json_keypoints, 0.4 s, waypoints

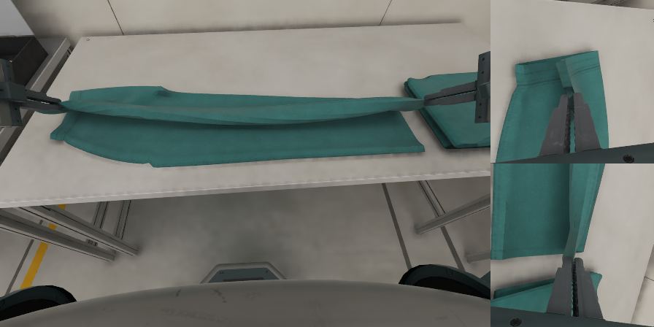R 524 -488 121, 63 2 -78, 78 2 63, 3. L 577 467 101, 63 2 -78, 78 2 63, 6. Base. Head -3 57. Camera 122 -3 493, 54 -3 -84, -5 -100 0
{"right": {"points": [448.5, -491.0, 214.4, 515.1, -488.7, 113.9, 533.3, -488.2, 128.7]}, "left": {"points": [500.9, 465.1, 194.3, 586.8, 467.5, 109.5, 566.3, 466.9, 92.8]}, "base": [0.0, 0.0, 0.000], "head": [-0.049, 0.999]}

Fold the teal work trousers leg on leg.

{"right": {"points": [412.6, -490.2, 160.3, 484.9, -488.3, 64.0, 500.4, -487.8, 77.8]}, "left": {"points": [477.5, 464.3, 152.3, 567.6, 467.7, 71.9, 547.0, 466.9, 53.4]}, "base": [-0.1, 0.0, 0.000], "head": [-0.052, 0.999]}
